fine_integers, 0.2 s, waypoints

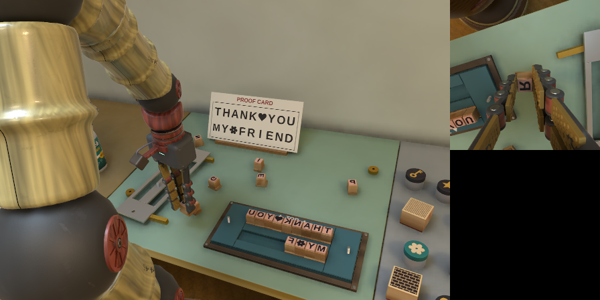R 378 22 92, 0 0 -100, 56 83 0, 21. Base. Camera -248 -199 675, 81 14 -57, 10 -99 -11
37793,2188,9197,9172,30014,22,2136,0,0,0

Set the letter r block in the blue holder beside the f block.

35907,-4579,9705,15341,27410,-51,1851,21,12,1
